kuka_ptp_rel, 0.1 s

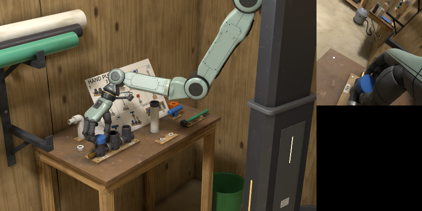R joints -39 21 76 31 -77 -59, 449 450 874, -1 0 -100, -11 99 0, 43, tips 19 24 149, 31 86 150, 8 86 149, -14 49 73. Torso joints 756. Base. Camera -1164 1300 1801, 75 -53 -40, -58 -81 0

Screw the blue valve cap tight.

PTP_REL {A1 -1.09, A2 -1.70, A3 2.47, A4 -3.75, A5 2.76, A6 8.10}
GRIP(28.7)
SET_thumb({thumb_x -0.1, thumb_y -8.2, thumb_z 2.0})
SET_index({index_x 0.8, index_y 4.1, index_z 1.0})
SET_middle({middle_x 0.0, middle_y 3.2, middle_z 1.0})
